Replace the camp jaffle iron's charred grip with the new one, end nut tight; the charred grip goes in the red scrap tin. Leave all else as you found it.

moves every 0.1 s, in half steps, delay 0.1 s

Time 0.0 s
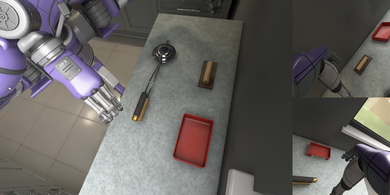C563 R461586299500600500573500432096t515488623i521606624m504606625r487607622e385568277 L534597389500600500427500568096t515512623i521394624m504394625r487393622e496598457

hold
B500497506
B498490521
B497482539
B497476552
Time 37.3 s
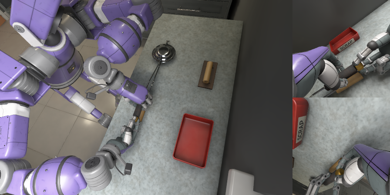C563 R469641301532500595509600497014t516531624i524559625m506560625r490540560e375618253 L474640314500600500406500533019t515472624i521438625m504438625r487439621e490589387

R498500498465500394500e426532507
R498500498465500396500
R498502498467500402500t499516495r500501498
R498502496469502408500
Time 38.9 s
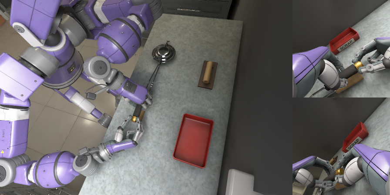C563 R469641301532501595594515468014t516531624i524560625m506560625r490543556e356639260 L474640314500600500406500533019t515472624i521438625m504438625r487439621e490589387

R500502498504500510500t500499500i500502500m500501500
R500502500508500526500t500498500i500502500m500502500
R500502502519500556500t500498500i500502500m500503500
R500500502527500580500t499495500i499507500m500507500r500499503
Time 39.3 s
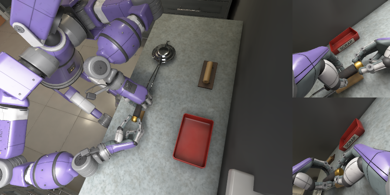C563 R469642301532500595590530469019t516528624i525563626m506562626r490542556e356636258 L474640314500600500406500533019t515472624i521438625m504438625r487439621e490589387

R500498500531500592500r500499505
R502500498531502594500t499498500i499504500r500498506
R502500500531502594500r500499506
R500500500531500592500r500500505e568470495
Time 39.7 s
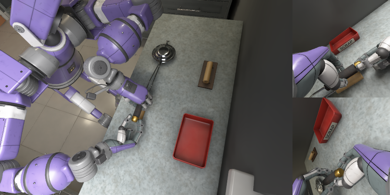C563 R469642301533500594551584482029t516524624i524569626m506568626r490540561e363622254 L474640314500600500406500533019t515472624i521438625m504438625r487438621e490589387

R500498500533500592500
R502498500533500592500r500500502
R502500502533500594500
R500500502531498592500e588490517
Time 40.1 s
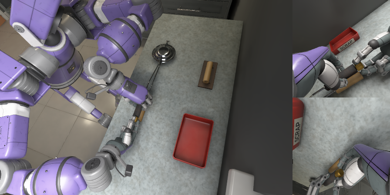C563 R469642300534500594487599505029t515525624i524568626m506569626r490540566e378618254 L474640314500600500406500533019t515472624i521438625m504438625r487438621e490589387

R500498502533498592500
R502498502533500592500
R502500504533500592500e576508531
R500500504527500576500
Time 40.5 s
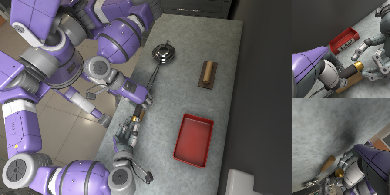C563 R469642300533500594428565525029t515525624i524568626m506569626r490540566e396617258 L474640314500600500406500533019t515472624i521438625m504438625r487439621e490589387

R500500502514500542500
R500502500506500512500
hold
hold
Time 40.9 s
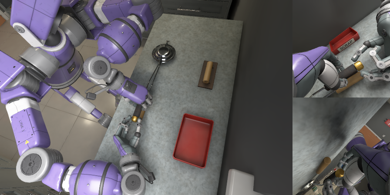C563 R469642300533500594414540531029t515525624i524568626m506569626r490540566e403618262 L474640314500600500406500533019t515472624i521438625m504438625r487438621e490589387

R502500502t500505500i500495500m500495500
Ri500494500m500494500
R500500502500500498500t500505500i500494500m500494500
R500500500t500505500i500494500m500494500
R500500500498500498500t499500500i500494500m500494500
